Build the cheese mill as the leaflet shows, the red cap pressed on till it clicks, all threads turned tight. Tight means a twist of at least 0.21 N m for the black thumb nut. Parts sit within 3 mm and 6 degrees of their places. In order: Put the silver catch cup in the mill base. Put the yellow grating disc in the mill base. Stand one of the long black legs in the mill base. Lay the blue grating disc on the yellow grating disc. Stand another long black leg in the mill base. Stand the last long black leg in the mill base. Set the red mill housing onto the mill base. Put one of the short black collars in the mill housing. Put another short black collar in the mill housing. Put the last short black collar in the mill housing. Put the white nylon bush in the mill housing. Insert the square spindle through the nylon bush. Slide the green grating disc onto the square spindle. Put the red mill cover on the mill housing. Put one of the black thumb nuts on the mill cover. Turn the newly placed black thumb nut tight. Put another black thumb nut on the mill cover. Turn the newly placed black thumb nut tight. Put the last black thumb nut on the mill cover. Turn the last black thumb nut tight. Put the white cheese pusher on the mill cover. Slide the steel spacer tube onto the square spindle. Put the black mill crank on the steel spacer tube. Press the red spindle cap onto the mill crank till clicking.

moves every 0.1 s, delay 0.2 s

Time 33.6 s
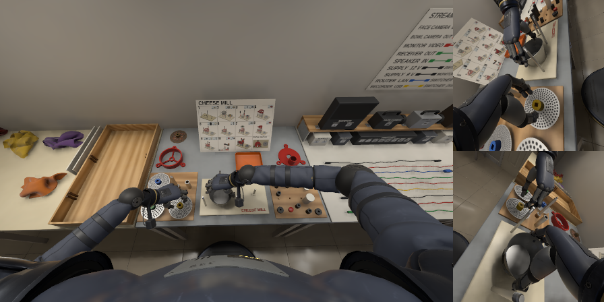C554 R494676317497600499401497516096t516484620i521609623m504598625r488596621l472597606e589597296 L447673305500600500418500442040t515481624i524426625m507425625r490460566l479461559e387605227 E500554

R500501500t498506501i500490503m501496500 L501510498
R500502500t499502500i500497501m500499500 L501519497t500496500i500504500m500504500
Rt500499500i500501500m500501500r500501500l500501500 L500519498t500495500i500505500m500505500
Rt500498499i499503498m500503500r500503500l500502499 L500515499i500505500m500505500
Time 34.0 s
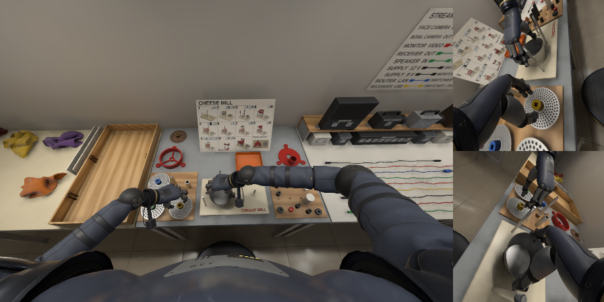C554 R494676317497600499401497516096t515483620i522609623m504598625r488596621l472597606e589597296 L447678305500600500418500442039t515480624i524427625m507426625r490460566l479461559e389607227 E500554

Rt499498499i499504498m500504500r500504500l500503499 L500508500t500496500i500505500m500505500
Rt501497498i500506497m500505500r500505500l500504498 L500502500t500496500i500505500m500505500
Rt500494497i500505496m500514496r500513497l500509494 Li500505500m500505500
Rt499495497i500506495m500513495r500515495l501508495 Lt500496500i500505500m500505500
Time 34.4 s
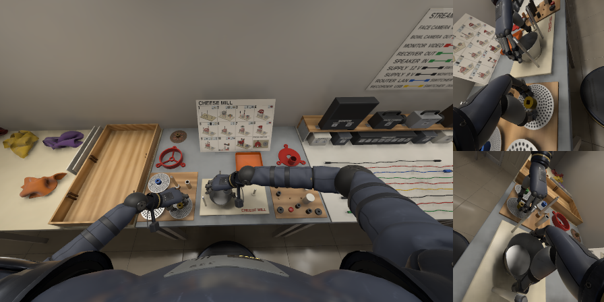C554 R494676317497600499401497516096t515479618i521611622m504602625r488601621l472600605e589597296 L447682304500600500418500442027t515475624i524434625m506433625r490460566l479461559e390608227 E500554

Rt499499499i500504497 L500500500t500499500i500505500m500501500
R500500500t502504501i500501499l500505497 Li500501500m500501500
Rt500505502 Lt500493499i499503499m500503499r500500499l500500499
Rt500502502i500498501l499504497 Lt501488497i499505498m499506498r500500497l500500497
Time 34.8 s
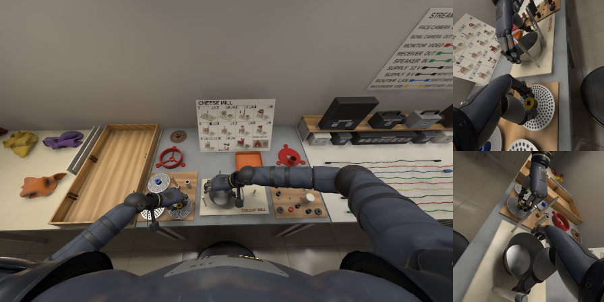C554 R494676317497600499401497516096t515475616i521617618m504614621r488615617l473606601e589597296 L447682304500600500418500442023t515474625i524437626m507435626r490460566l479461559e390608227 E500554

Rt498501501l499504497 Lt501487497
Rt501500500 Lt501486496i499507498m500508497r500500497
Rt500501500 Lr500500497l501499498
Li499508498l501499498
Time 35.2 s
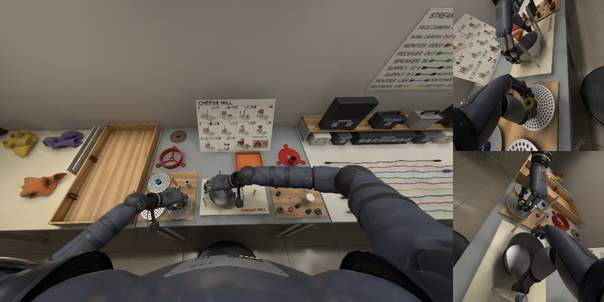C554 R494676317497600499401497516096t515479618i521615619m504615620r488615617l472609599e589597296 L447682304500600500418500442021t515472624i524437625m506436625r490460563l479460557e390608227 E500554

Lr500500497l501499498
Lm499508497r500500497l500500498
Rt500499500 Lt501486496l500500498
Lr500499497l500500498
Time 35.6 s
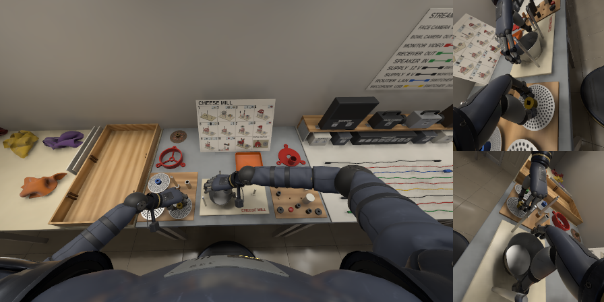C554 R494676317497600499401497516096t515480618i521615619m504615620r488615617l472611598e589597296 L447682304500600500418500442020t515472624i524438625m507436625r490460560l479459555e390608227 E500554

Ll500499498
R500498500t500499499m500501499r500501500l500502498 L500498500
R500489500 L500489500
R501478500501500499500t500501500m500500501r500499500 L500478500r499499499l500499499
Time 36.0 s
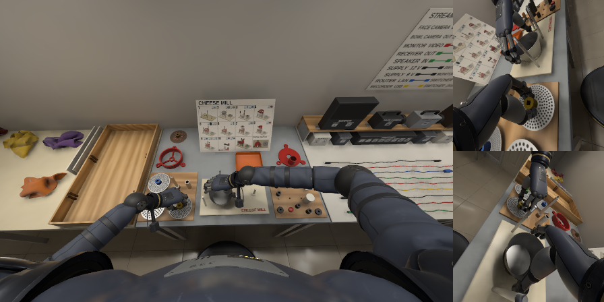C554 R494676317497600499401497516096t515479618i521615619m504615620r488615617l472611598e589597296 L447682304500600500418500442020t515472624i524438625m506436625r490459557l479459552e390608227 E500554

R503466500501500498500t500501500m500500501r500499500l499503498e511485506 L502465500e492491498
R509459501501502498500e516480506 L505455500e491490499
R525464503501505499500 L511451502r500498499
R540475505500507500500l500501499 L519452503
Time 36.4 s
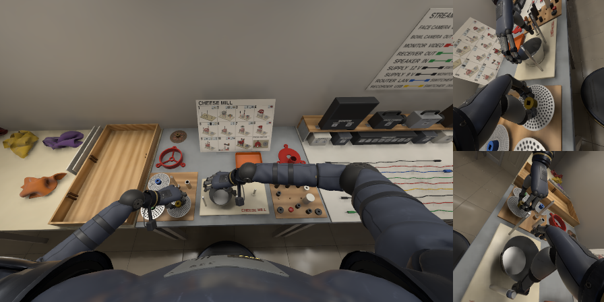C554 R495665317499600500401499517096t515480618i521615619m504615621r488615617l472611598e594591298 L448670304500600500418500442020t515472624i524438625m506436625r490459556l478458551e386604226 E500554

R549485507499508500500 L528457505
R552490507499508500500 L536463506
R552493507500509500500 L542470508
R551495508500509500500 L545476509
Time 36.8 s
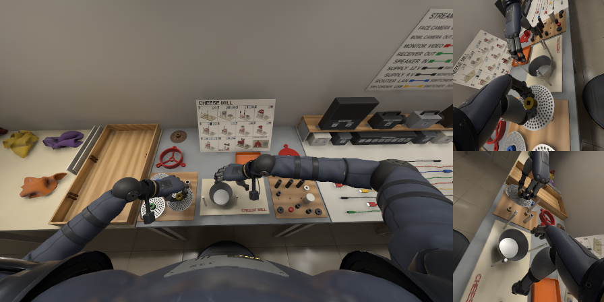C554 R512655320500600500404499527096t515480618i521615619m504615621r488615617l472613596e611583291 L457651306500600500418500442020t515472624i524438625m506436625r490457555l478458551e388607233 E500554

R551497507500509500500 L548483509e540528531
R552498508500509499500 L550488509e545526530
R552499507499509499500 L551493509e546522529
R552501508499509500500 L551497509e545517526
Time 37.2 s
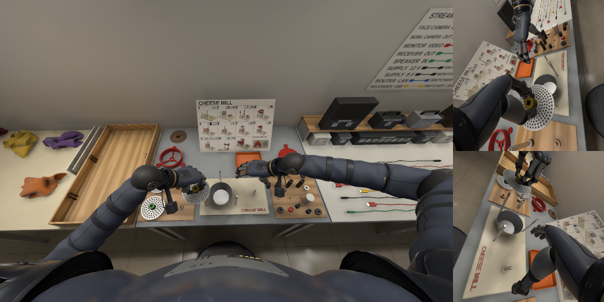C554 R535653323499600501408499540096t515480618i521615619m504615621r488615617l472613596e625575278 L477641310500600500418500442020t515472624i524438625m506436625r490457555l478458551e405619247 E500554

R551502508500509500500 L551501509e545513523
R551503508500509500500 L551504509e544510520
R551504507500509500500 L550507509e541506518
R551506507500509500500 L550510508501501499500e530499525
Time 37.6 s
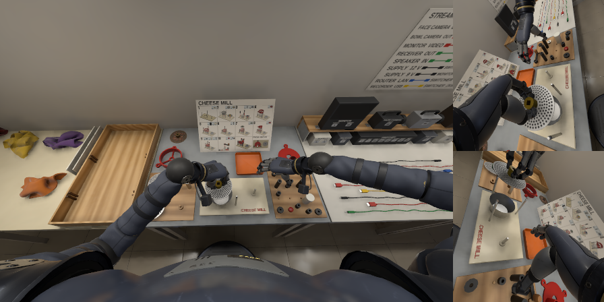C554 R557653327500600500415499552096t515480618i521615619m504615621r488615617l472613596e632567268 L499641314500600500418499442020t515472624i524438625m506436625r490457555l478458551e425625258 E500554

R551509507500509500500 L549514508e521493531
R549511508500508499500 L546518509e525494524
R544514506500507499500 L543524508
R536516505500507500500 L539529506
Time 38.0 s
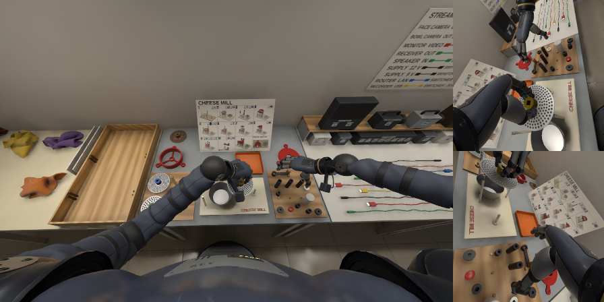C554 R580656330499600501423499564096t515480618i521615619m504615621r488615617l472613596e636564261 L521646318500600500418500443020t515472624i524438625m506436625r490457555l478458551e437623269 E500554

R524516503 L526533504
R512514502500502500500 L512534502500500500500
R503508500 L502528501
R499502500 L499518500
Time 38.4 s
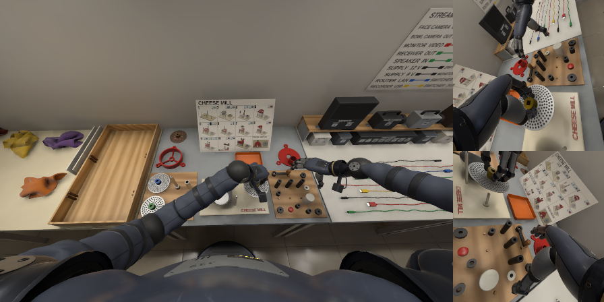C554 R593663332499600500428499569096t515480618i521615619m504615621r488615617l472613596e635566260 L535659321499600500418499443020t515472624i524438625m506436625r490457555l478458551e446624269 E500554

R499500500 L498509500
L499503499
hold
L500500500t500486496i498508497
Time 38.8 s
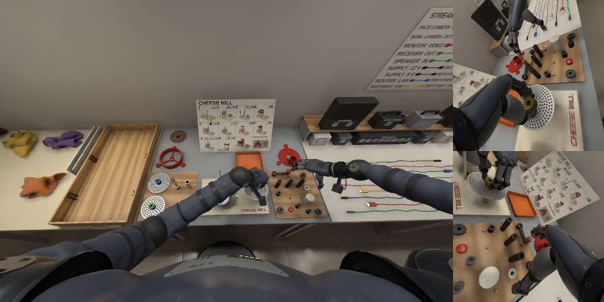C554 R594664332499600500428499570096t515480618i521615619m504615621r488615617l472613596e636567260 L536666321500600500418500443020t515472624i524438625m506436625r490457555l478458551e447624268 E500554

hold
Rt500500501i501499501m500499500r500499501
Rt500503503i502496503m501497502r499482503l500491506
Rt500506504i502493504m502494503r500442491l503461511
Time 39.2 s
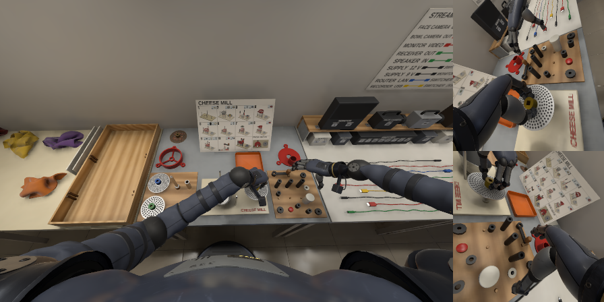C554 R594665332500600500428499570096t515480618i521614619m504615621r488615617l472613596e635567260 L536666321500600500418500443020t514472624i524438625m506436625r490457555l478458551e447624268 E500554

Rt500508504i502492504m502493504r502429461l506433492
Rm501494503r503450451l506437463
Rr502481463l505467456
Rl502493471
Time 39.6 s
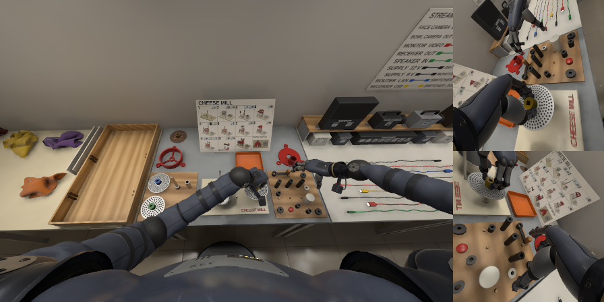C554 R594665332499600500428499570096t515486622i523607623m506609624r489548595l474557601e635567260 L536666321500600500418500443020t514472624i524438625m506436625r490457555l478458551e447624268 E500554

Rr500499496l500500489
Rr500500498l501500496
Rr500500498
Rr500500498l500500499
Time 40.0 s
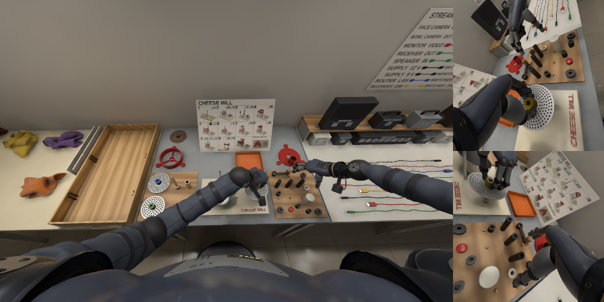C554 R594665332500600500428499570096t515488623i524606624m506607625r490540570l479539561e635567260 L536666321500600500418500443020t514472624i524438625m506436625r490457555l478458551e447624268 E500554

Rr500500498
Rr500500498
Rr500500498
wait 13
Lt502486497
Rt500504501i500497501m500498500
Rt500515501i500486501m500490500 L499502500
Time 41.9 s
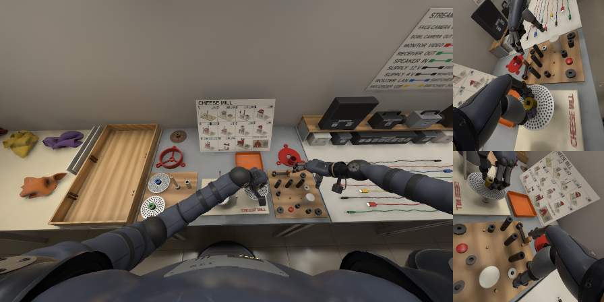C554 R594665332499600500428499570096t515488623i524606624m506607625r490540566l478539560e635567260 L536666321500600500418500443020t514472624i524438625m506436625r490457555l478458551e447624268 E500554

Rt500516501i500484501m500488500 L499506499
Rt500513500i500488500m500488500 L499509499
Rt500512500i500489500m501488500 L499508500
Rt500515500i500488500m501488500 L499504500
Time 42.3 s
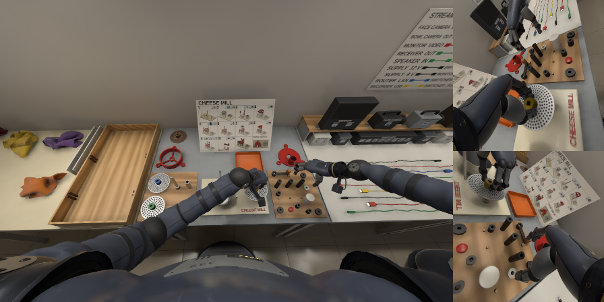C554 R594665332500600500428499570074t515504624i524590625m506595625r490540566l478539560e635567260 L535668321500600500418500443020t515472625i524438625m506436625r490457555l478458551e447625267 E500554

Rt500516500i500488500m500488500 L500502500
Rt500512500i500488500m500488500
Rt500509500i500489500m500488500
Rt500501500i500495500m500488500
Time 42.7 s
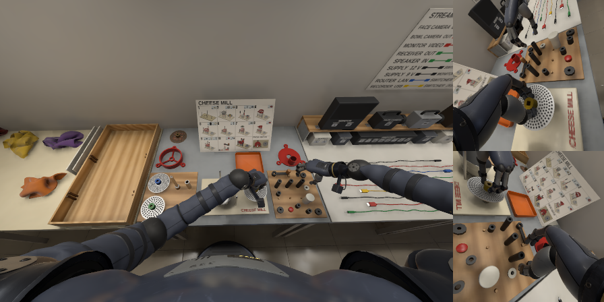C554 R594665332499600500428499570043t515520624i524576625m506580625r490540566l478539560e635567260 L535670321500600500418500443020t515472625i524438625m506436625r490457555l478458551e447625267 E500554

Rt500502500i500496500m500495500
Rt500499500i500499500m500500499
Rt500499500m500499500
Rt500501500i500499500m500498500 L500506500
Rt500507498i500496499m500495499r500500498l501501498 L500515499
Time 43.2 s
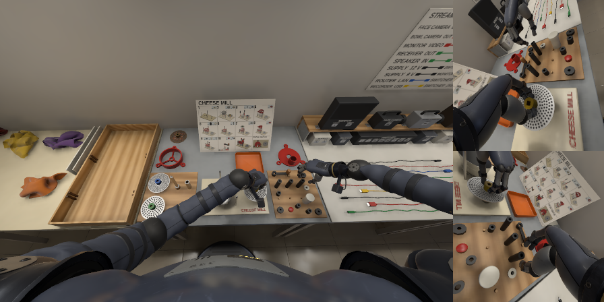C554 R594665332500600500428499570032t515523624i524569625m506571625r490540566l478539560e635567260 L535669321500600500418500443020t515472625i524438625m506436625r490457555l478458551e447625267 E500554

Rt500501500i500499500m499500500r501500500l501500500 L499520499
Rt500505499i500498499m500498499r500500499l500500499 L499521500t500486496i498507498
Rt500497501i500501501m500501501r500500501l500500501 L499518500t500494499i499503499m500503499
Rt500503500i500498500m500498500r500500499l500500499 L499513499t500501500i501500500m500499500
